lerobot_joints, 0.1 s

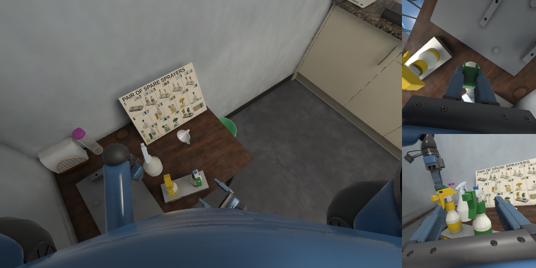R joints -5 -27 63 137 -73 24, 263 -56 168, 69 71 17, 72 -70 0, 94. L joints 4 -14 119 -1 -105 -37, 344 234 211, 1 1 -100, 55 84 1, 24. Torso joints 843. Base. Camera 94 -7 990, 47 -5 -88, -10 -100 0
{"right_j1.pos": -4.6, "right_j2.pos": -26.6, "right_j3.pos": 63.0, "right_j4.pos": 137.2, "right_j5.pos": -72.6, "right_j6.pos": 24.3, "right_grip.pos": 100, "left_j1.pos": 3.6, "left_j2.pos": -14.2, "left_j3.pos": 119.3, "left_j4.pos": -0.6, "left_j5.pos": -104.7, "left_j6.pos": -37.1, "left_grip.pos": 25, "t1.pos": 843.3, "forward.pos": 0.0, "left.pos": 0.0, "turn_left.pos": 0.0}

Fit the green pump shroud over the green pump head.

{"right_j1.pos": -4.6, "right_j2.pos": -26.6, "right_j3.pos": 63.1, "right_j4.pos": 137.2, "right_j5.pos": -72.5, "right_j6.pos": 24.4, "right_grip.pos": 100, "left_j1.pos": -8.2, "left_j2.pos": -14.8, "left_j3.pos": 122.6, "left_j4.pos": -0.2, "left_j5.pos": -108.0, "left_j6.pos": -18.0, "left_grip.pos": 15, "t1.pos": 843.3, "forward.pos": 0.1, "left.pos": 0.0, "turn_left.pos": 0.0}
